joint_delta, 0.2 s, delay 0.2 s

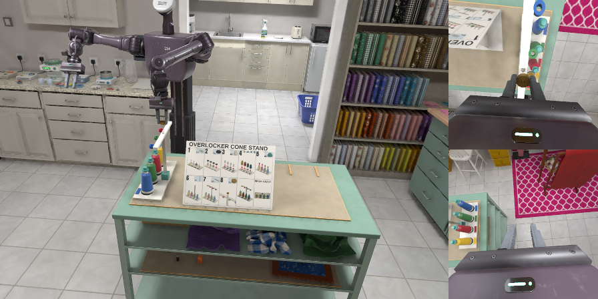R joints 112 65 -98 101 -67 -2 -68, 605 -298 1272, 56 14 -82, 26 -97 1, 30. L joints 116 26 -130 72 -70 30 -32, 598 236 1159, 0 1 -100, 26 -97 0, 27. Torso joints 901. Base. Camera 1942 1007 1808, -84 -28 -46, -33 94 4

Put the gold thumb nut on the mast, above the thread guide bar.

L493499499491504504496494 B500500500
